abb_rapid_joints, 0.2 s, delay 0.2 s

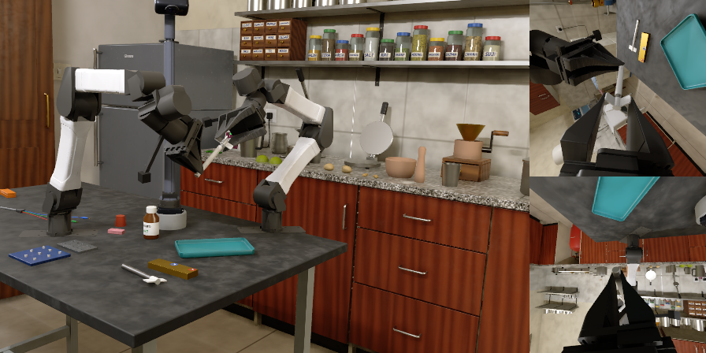R joints 43 17 74 70 38 -77, 283 55 214, -38 72 -58, -81 -57 -17, 11. L joints 58 -50 120 53 116 84, 212 122 277, 77 -41 -49, -22 55 -81, 39. Camera 1540 -62 412, -96 22 -16, 21 98 4
T_ROB_R: MoveAbsJ [43.0,16.5,73.7,69.6,38.0,-77.4], vmax, fine, tool0;
T_ROB_R: g_MoveTo 10.6;
T_ROB_L: MoveAbsJ [58.2,-49.9,119.8,53.2,115.9,83.6], vmax, fine, tool0;
T_ROB_L: g_MoveTo 38.8;

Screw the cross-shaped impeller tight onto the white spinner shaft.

T_ROB_R: MoveAbsJ [42.5,16.5,73.7,70.5,39.7,-78.1], vmax, fine, tool0;
T_ROB_R: g_MoveTo 5.7;
T_ROB_L: MoveAbsJ [58.6,-48.9,117.9,56.7,117.7,90.5], vmax, fine, tool0;
T_ROB_L: g_MoveTo 12.1;
